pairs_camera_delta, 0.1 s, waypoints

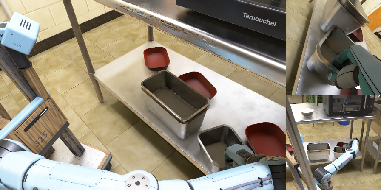R 335 264 806, 13 61 78, -36 -70 61, 0, tips 16 40 123, 22 52 125, 4 52 124, -12 51 121, -27 50 109. Camera 866, -10 -70 -71

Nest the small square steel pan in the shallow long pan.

position x=+0 y=-4 z=-4 rotation rx=+2.8 ry=+0.1 rz=+1.4 thumb thumb_x=+4 thumb_y=+34 thumb_z=-19 index index_x=-2 index_y=-20 index_z=-10 middle middle_x=+0 middle_y=-9 middle_z=-4 ring ring_x=+1 ring_y=-3 ring_z=-1 little little_x=+1 little_y=-2 little_z=-1
